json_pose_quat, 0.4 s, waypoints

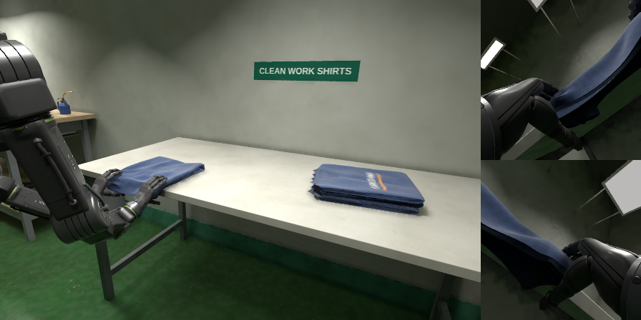R 524 -98 -4, 96 -10 -26, 25 -2 97, 81, tips 13 -10 103, 18 89 104, 3 90 105, -11 90 102, -23 87 86. L 520 123 -17, 98 0 -21, -21 0 -98, 81, tips 13 10 103, 17 -89 104, 4 -90 105, -11 -90 102, -23 -87 86. Base. Camera -163 -782 408, 85 43 -30, 45 -89 1
{"right": {"position": [0.524, -0.098, -0.004], "rotation": [0.453, 0.587, 0.532, 0.409], "gripper": 0.081, "thumb": [0.013, -0.010, 0.103], "index": [0.018, 0.089, 0.104], "middle": [0.003, 0.090, 0.105], "ring": [-0.011, 0.090, 0.102], "little": [-0.023, 0.087, 0.086]}, "left": {"position": [0.520, 0.123, -0.017], "rotation": [0.444, -0.550, 0.550, -0.444], "gripper": 0.081, "thumb": [0.013, 0.010, 0.103], "index": [0.017, -0.089, 0.104], "middle": [0.004, -0.090, 0.105], "ring": [-0.011, -0.090, 0.102], "little": [-0.023, -0.087, 0.086]}, "base": [0.000, 0.000, 0.000]}

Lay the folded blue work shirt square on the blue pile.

{"right": {"position": [0.523, -0.098, -0.002], "gripper": 0.072, "thumb": [0.013, 0.002, 0.106], "index": [0.018, 0.082, 0.106], "middle": [0.003, 0.087, 0.105], "ring": [-0.011, 0.082, 0.102], "little": [-0.023, 0.082, 0.089]}, "left": {"position": [0.519, 0.123, -0.014], "gripper": 0.076, "thumb": [0.013, 0.004, 0.105], "index": [0.017, -0.082, 0.106], "middle": [0.004, -0.085, 0.105], "ring": [-0.011, -0.086, 0.102], "little": [-0.024, -0.083, 0.089]}}
